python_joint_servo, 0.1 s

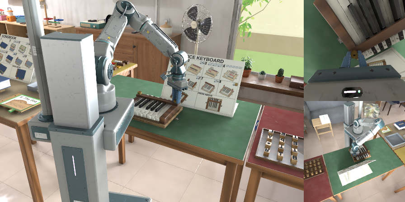R joints -2 58 -64 121 71 54 119, 347 -311 858, 0 0 -100, 71 70 0, 21. Torso joints 541. Base. Camera -880 -396 1431, 89 16 -43, 18 -98 2
arm.servo_j([-0.032, 1.012, -1.121, 2.120, 1.243, 0.942, 2.084])
arm.gripper.move(0.021)
torso.move(0.541)
base.move(0.000, 0.000, 0.000)

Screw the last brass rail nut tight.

arm.servo_j([-0.020, 0.993, -1.101, 2.119, 1.224, 0.921, 1.886])
arm.gripper.move(0.031)
base.move(0.000, 0.000, 0.001)
